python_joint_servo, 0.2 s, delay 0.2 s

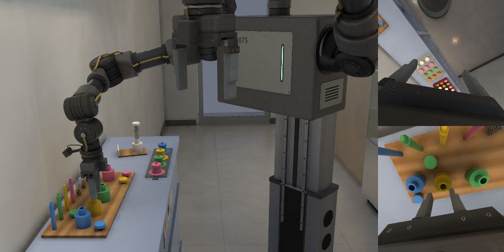R joints 72 48 -94 91 -72 -12 -6, 494 -376 92, 0 0 -100, -69 -73 0, 40. L joints 137 15 -133 78 -74 50 142, 576 236 524, 0 0 -100, 0 100 0, 110. Torso joints 906. Base. Camera 1051 741 657, -63 -73 -28, -75 66 -3
right.servo_j([1.252, 0.846, -1.646, 1.589, -1.258, -0.209, -0.096])
right.gripper.move(0.040)
left.servo_j([2.395, 0.257, -2.328, 1.359, -1.297, 0.868, 2.482])
left.gripper.move(0.110)
torso.move(0.906)
base.move(0.000, 0.000, 0.000)

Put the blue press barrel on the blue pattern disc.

right.servo_j([1.296, 0.665, -1.661, 1.300, -1.258, -0.137, -0.191])
left.servo_j([2.398, 0.258, -2.324, 1.365, -1.299, 0.867, 2.486])
